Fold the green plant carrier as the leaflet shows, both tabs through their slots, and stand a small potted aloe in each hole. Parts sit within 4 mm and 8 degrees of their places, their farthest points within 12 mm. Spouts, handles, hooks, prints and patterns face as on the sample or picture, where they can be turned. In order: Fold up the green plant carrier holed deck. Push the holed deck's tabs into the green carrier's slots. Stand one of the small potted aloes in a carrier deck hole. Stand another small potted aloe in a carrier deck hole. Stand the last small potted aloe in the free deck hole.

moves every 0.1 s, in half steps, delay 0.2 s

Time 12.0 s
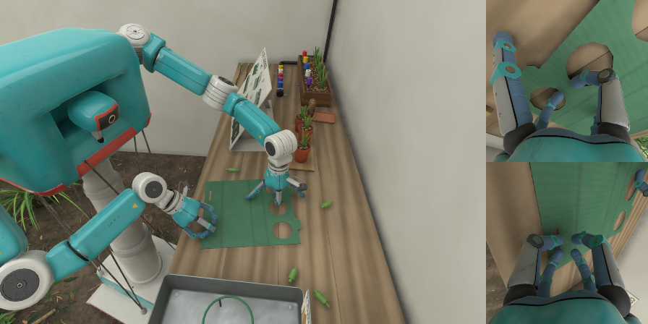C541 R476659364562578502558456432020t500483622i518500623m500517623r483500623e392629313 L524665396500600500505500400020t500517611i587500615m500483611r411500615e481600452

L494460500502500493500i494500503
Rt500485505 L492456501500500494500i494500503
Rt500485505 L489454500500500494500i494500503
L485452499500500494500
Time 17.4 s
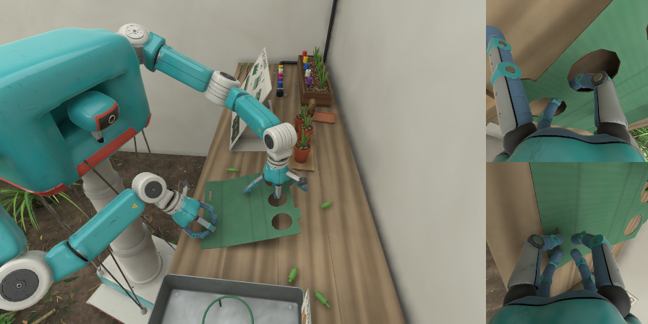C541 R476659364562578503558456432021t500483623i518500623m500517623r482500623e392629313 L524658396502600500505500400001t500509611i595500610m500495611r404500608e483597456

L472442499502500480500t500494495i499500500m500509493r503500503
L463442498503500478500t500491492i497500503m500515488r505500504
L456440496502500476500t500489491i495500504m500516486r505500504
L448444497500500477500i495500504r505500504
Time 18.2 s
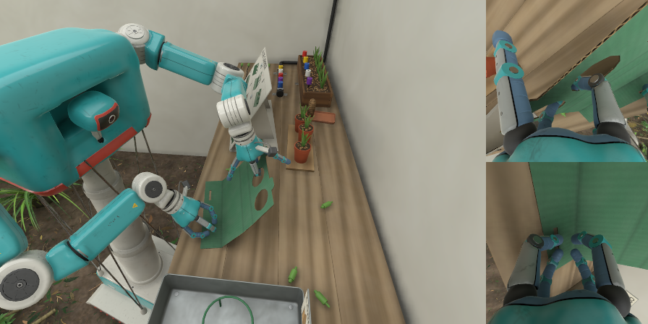C541 R476659364562578502558456432021t500483623i518500623m500517623r482500623e392629313 L509634395533594501505500400000t500505611i589500615m500497611r410500614e487594466

L428472495502500476500i495500503r505500503e507452472
L428480495503500478500i494500503r505500503e503452461
L433488496501500478500e499454454
L448494497500500483500r503500502e496460457
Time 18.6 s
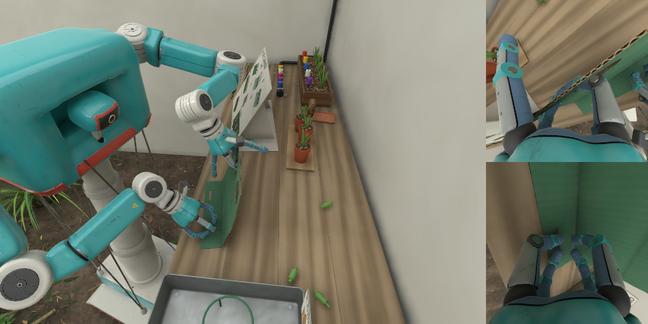C541 R476659364562578502558456432021t500483623i518500623m500517623r482500623e392629313 L495626394551586502505500400000t500505611i584500618m500497611r416500618e489583462

L468496499501500491500i496500502r503500501e494466466
L507500502501500504500r502500501e504456499
L543504502499500515500e510462528
L567508504499500522500r502500501
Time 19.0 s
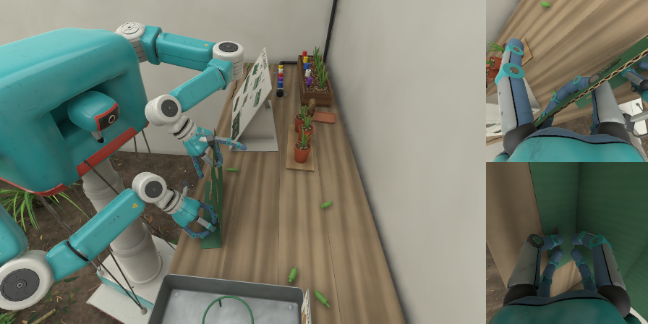C541 R476659364562578502558456432021t500483623i518500623m500517623r482500623e392629313 L484624394562579503504500400000t500505611i578500621m500497611r420500620e489574454

L573514504498500524500t500492493i499500500m500513489
L573522504499500526500t500495496i499500500m500509493
L573528502499500526500t500496497m500507495
L568536501499500526500r501500500
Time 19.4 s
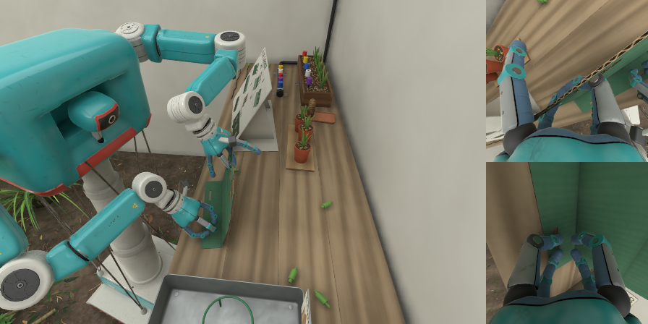C541 R476659364562578502558456432021t500483623i518500623m500517623r482500623e392629313 L493626394552585503504501400000t500505611i576500622m500497611r422500621e491569461

L563538503498500524500
L549534502498500520500r501500500
L534526501498500513500t500494495m500509493
Rr488500503 L517512500498500507500t500493495i501500500m500511492
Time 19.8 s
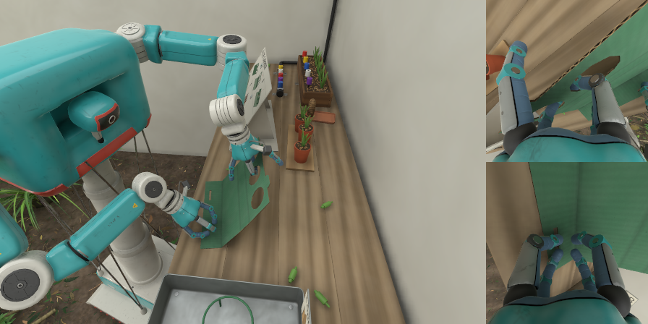C541 R476659364562578502558456432021t500483623i518500623m500517623r482500623e392629313 L510635395532595502505501400000t500506611i575500622m500497611r424500622e491573466

Lt500492493m500512490
Lt500491493m500513489
L500498500t500490492m500514487
Rt500498502i496500500m500496500r498500502 Lt500491493i499500500m500513489
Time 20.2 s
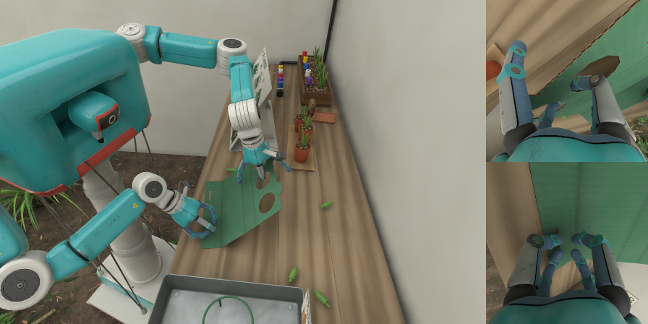C541 R476659364562578502558456432021t500483623i518500623m500517623r482500623e392629313 L514639395526597501505500400000t500506611i576500622m500497611r424500622e491576466

R497508499t500503501i495500500r503500501 Lt500494496m500509494r501500500
R497500499t500504500m500495500r504500500
R500486500500498500500t500505500i495500500m500495500r505500500 Lt500494495m500510492
R503470501500492500500t500505500i495500500m500495500r506500500 Lt500492494m500511491r499500500
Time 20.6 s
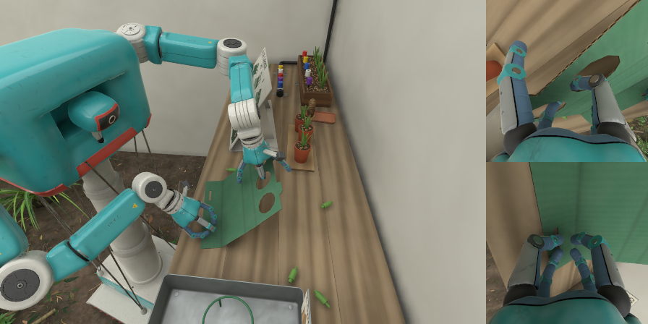C541 R476659364562579502558456432018t500484623i516500623m500515623r483500623e392629313 L514639395526597501505500400000t500505611i575500622m500497611r425500622e491576466

R503460497500482500500t500501500i499500500m500499500r502500500e512474475 L501500502t500491493m500513489r499500500
R502460495500472500500t500507497i489500495m500490495r511500495e510466463 L504504501501500502500t500491492m500514488
R506464494500466500500t500501499i499500499m500499499r502500499e508466461 L513520502501500508500t500490491m500515486
R509470495502464499500t500506498i491500496m500492496r509500496e506466462 L524534502498500513500
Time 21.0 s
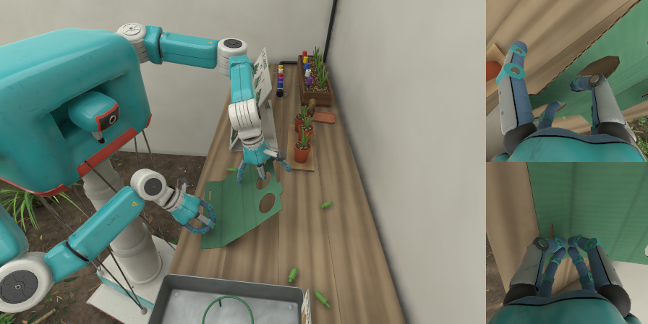C541 R476654364561579507563456436008t500489623i511500623m500511623r488500624e394627310 L515639395526597501505500400000t500505611i575500622m500497611r425500622e491576466

R513482493502464499500t500509495i486500492m500486492r514500492 L529544503498500520500t500494495i495500502m500510492r505500502
R516494490501464497500t500512493i482500489m500482489r517500489 L529548503499500522500t500499498m500503497r506500502
R517500488502464499500t500505497i492500495m500491495r508500495 L524554502498500524500t500500499i502500499m500502498r499500499
R517500488500464500500t500500501i499500499m500498499r501500499 L522554503499500526500i508500496m500501498r492500497
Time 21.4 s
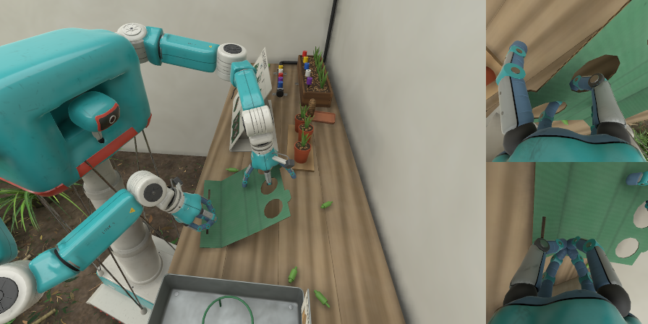C541 R478649363558579523578456454001t500493622i507500621m500507621r493500621e396619302 L519646396516599501505501400000t500505611i574500622m500497611r425500622e490580463

R519500489500464500500t500499500m500499500r501500500 L516544503499500522500t500495496i511500495m500507494r490500495
R519502487502464499500 L511528500498500513500t500491492m500513488r494500497
R517502488502464499500t500499501i502500502m500502502r498500502 L504514501t500490492i501500500m500515487r500500499
R518502490499464498500m500502501r498500501 Li497500502r503500502
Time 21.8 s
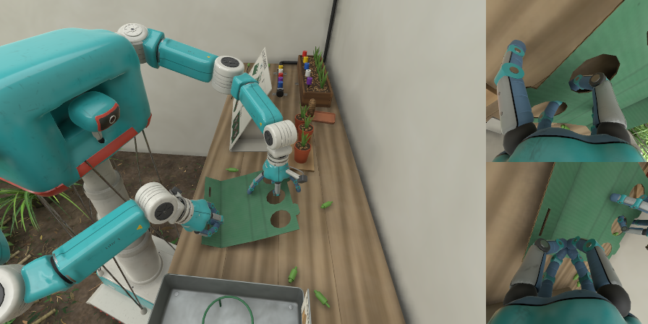C541 R482649361550578537587456476002t500492622i508500622m500508622r492500622e398613298 L523657396497600501505501400000t500506611i578500620m500497610r421500620e487587455

R518500490499464498500i501500501m500501501r499500501 L499498503500500500500i495500502r504500502
R518500491502462499500 Li496500502
R517508494502462499500 Lt500490493m500515488r505500502
R516512497502464499500
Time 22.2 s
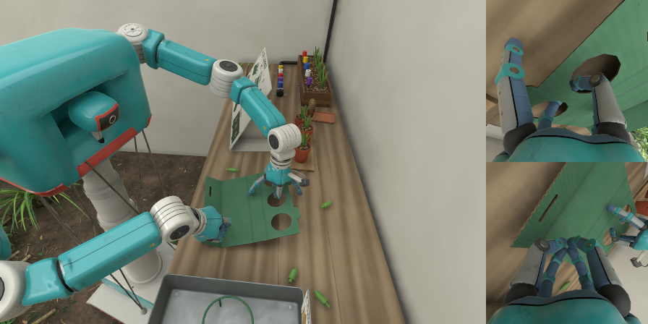C541 R486650358539578550589455500005t500491623i509500623m500509623r491500623e402608298 L524660396494600500505500400000t500505610i579500620m500497610r420500619e486588453

R513516500500464500500 Li499500501r504500502
R511518500499464498500
R509520501501470497500
R507520502502476499500
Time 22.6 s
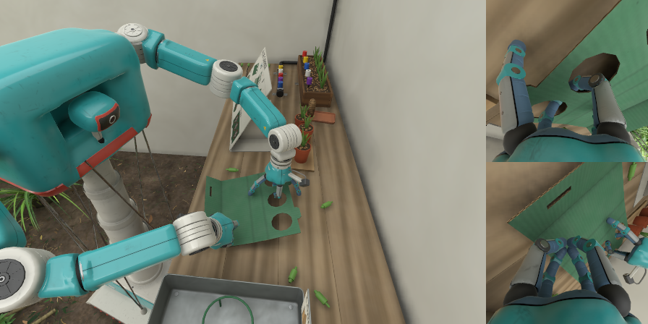C541 R490653357524577559586455524005t500491623i509500623m500510624r491500623e408607303 L524660396494600500505500400000t500505611i576500622m500497611r421500620e486588453

R503522501500486500500
R500522500
R498520501
R496518501 Lt500493495m500511492r502500501
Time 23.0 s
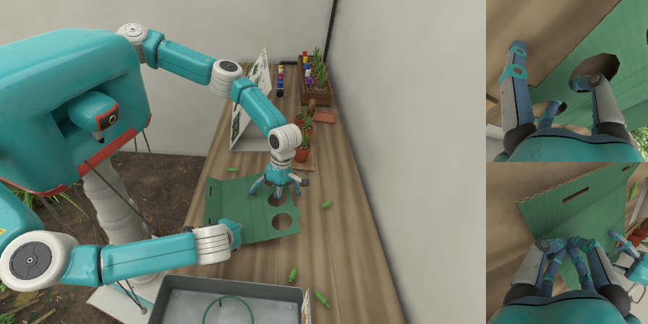C541 R491658358513576563580455538005t500491623i509500623m500510624r491500623e414607311 L524660396494600500505500400000t500505611i576500622m500497611r421500620e486588453

R498516501 Lt500496497m500507495
Rt500498501r497500501
Rt500497501 Lt500495496
Rr496500502
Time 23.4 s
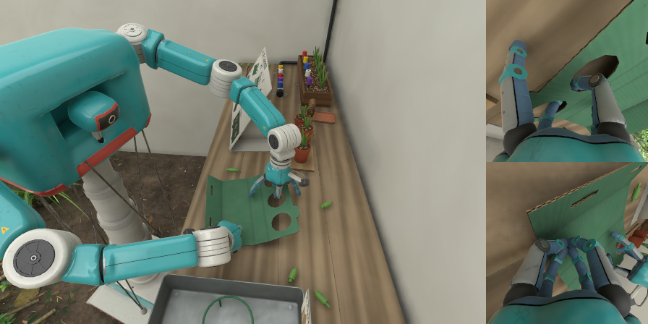C541 R492660358513576563580454539004t500493622i509500623m500510624r493500622e414607312 L524660396494600500505500400000t500506611i576500622m500497611r424500622e486588453

Rt500496502
hold
Rt500496503r495500503 L502494499
hold
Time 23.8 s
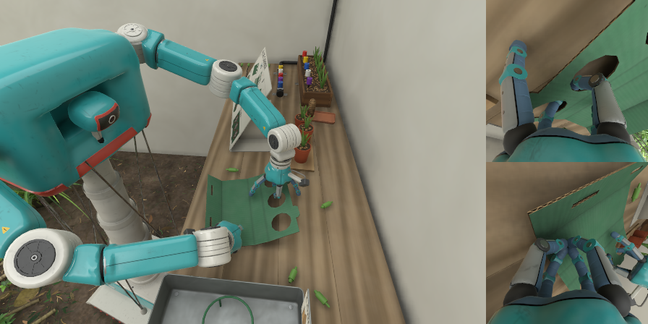C541 R492660358513576563580454539004t500492622i509500623m500510624r493500622e414607312 L524660396495600500505500400000t500506611i576500622m500497611r425500622e486588453

Rt500495503r494500503
hold
Rt500494503
Rr493500503
L498492501501500496500
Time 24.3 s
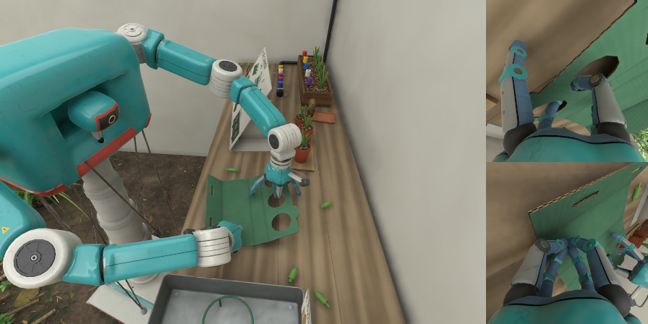C541 R492660358513576563580454539004t500493622i509500623m500510624r493500622e414607312 L524659396495600500505500400000t500506611i576500622m500497611r425500622e486588453

R496514501t500493503 L492486501500500489500
Rr492500503 L485480499502500480500
R497516499t500492504r492500504 L477474500501500474500
L471470497502500470500
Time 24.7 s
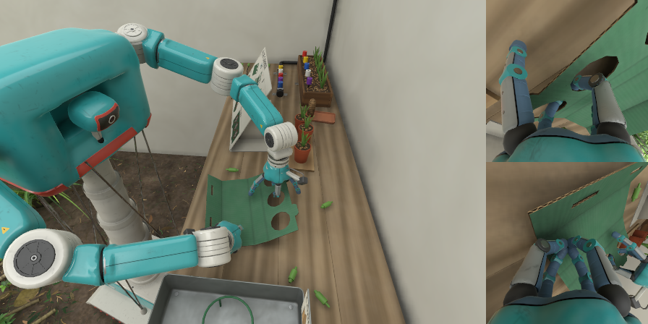C541 R492660358513576563580454539004t500493622i509500623m500510624r493500622e414607312 L523658396500600500505500400000t500506611i576500622m500497611r425500622e487587455

Rr491500504 L470470498501500468500
R497514499t500491504 L467472497501500468500
L465476497501500468500t500494495i500500499m500509493
L463482498501500468500t500493494m500511491
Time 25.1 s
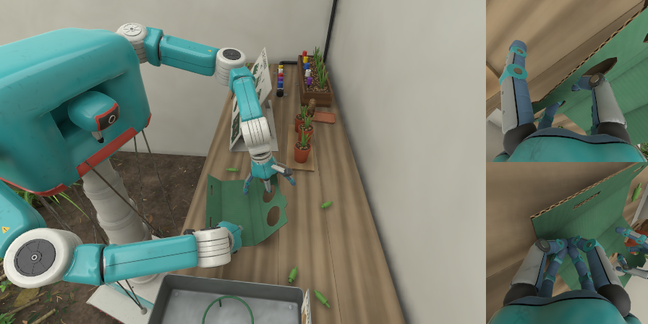C541 R492660358513576563580454539004t500492622i509500623m500510624r492500623e414607312 L518652396524597501505500400000t500506611i576500622m500497611r425500622e489583463

Rt500490504r490500504 L463486498502500470500t500492494m500512490
Rt500490505 L461488499504500469500t500491493m500514489
L457492498503500467500t500490492m500515487
Rr489500504 L461496499503500471500t500490491
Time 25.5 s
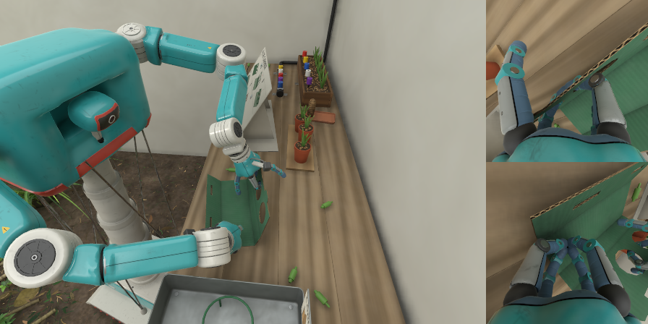C541 R492660358513576563580454539004t500492622i509500623m500510624r492500623e414607312 L511648395547588502505500400000t500506611i575500621m500497611r425500622e490580464

Rt500489505 L470498498501500478500i500500501
L480500498501500485500t500491493m500513489
Lt500490492m500514487
Rt500488504 Lt500493495i499500500m500510492
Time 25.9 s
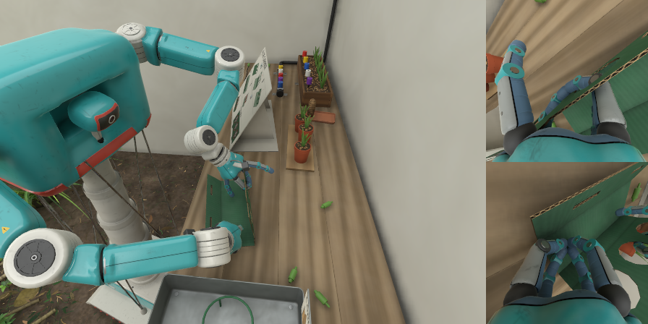C541 R492660358513576563580454539004t500492623i509500623m500510624r491500623e414607312 L504647395563577503504500400000t500506611i576500621m500498611r425500622e489581460

Lt500495497m500507495
Rr489500504
Rt500488505 Lt500495496
Rt500488505 L500498500499500503500t500497497i502500499m500504496r498500499
L504498501500500506500t500507499i509500495m500492499r491500495
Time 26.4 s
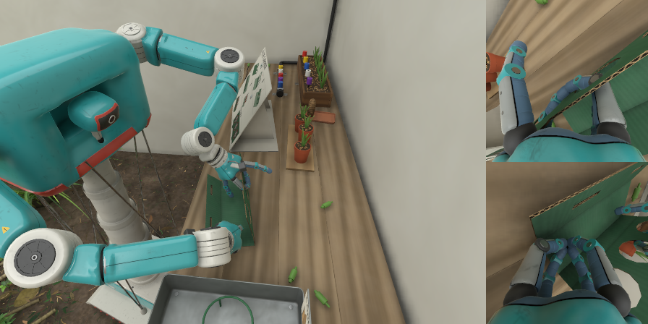C541 R492660358513576563580454538005t500492622i509500623m500510624r491500623e414607312 L504647395565576503504500400000t500506612i575500622m500497611r425500622e489581459

L511500500499500509500t500516499i517500490m500479500r485500492
L517500500498500513500t500521500m500478500r484500490
L520498502499500515500t500520501i511500493m500476501r487500491
L520498502500500517500i507500494m500482500r494500495
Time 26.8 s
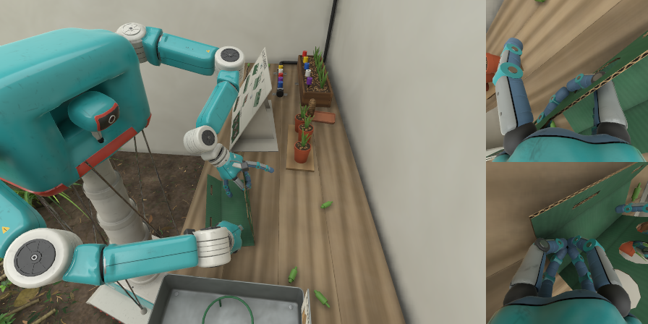C541 R492660358513576563580454538005t500492622i509500623m500510624r491500623e414607312 L505647395561579503505500400007t500512611i582500618m500492610r417500618e489581460

L520500502500500517500t500504500i505500496m500490500r494500495
L522502501500500517500t500499500m500499500r497500497
Rr488500505 L522504501500500517500m500503500
L521504499498500518500r498500498
